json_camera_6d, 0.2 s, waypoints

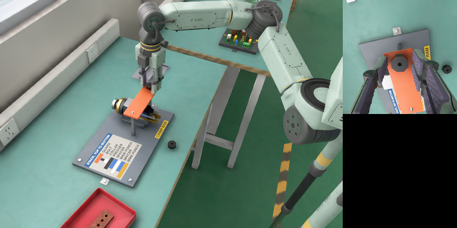R -74 -105 1026, -7 70 71, 82 44 -35, 42. Base. Camera 806, 6 -70 -71
{"arm": {"position": [-0.074, -0.105, 1.026], "rotation": [0.562, -0.565, 0.604, 0.824, 0.441, -0.354], "gripper": 0.042}, "base": [0.000, 0.000, 0.000]}

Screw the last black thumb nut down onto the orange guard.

{"arm": {"position": [-0.072, -0.115, 1.016], "rotation": [0.555, -0.569, 0.607, 0.829, 0.436, -0.349], "gripper": 0.042}, "base": [0.000, 0.000, 0.000]}
